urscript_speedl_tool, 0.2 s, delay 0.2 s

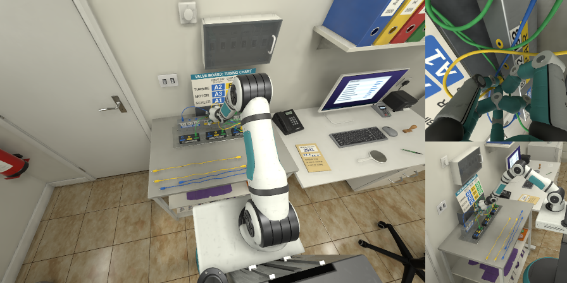R -1 758 796, -27 64 72, -87 16 -47, 14, tips 0 -3 144, 26 -8 108, 16 21 108, -5 15 146, 20 7 93. Base. Camera 1732, 0 81 59, 100 0 0

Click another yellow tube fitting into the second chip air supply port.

speedl(in_tool([0.038, -0.016, 0.009, 0.01, -0.09, 0.05]), a=5)
rq_move(237)
set_thumb([0.000, 0.000, 0.000])
set_index([0.000, 0.000, 0.000])
set_middle([0.000, 0.000, 0.000])
set_ring([0.000, 0.000, 0.000])
set_little([0.000, 0.000, 0.000])
set_base([0.000, 0.000, 0.00])
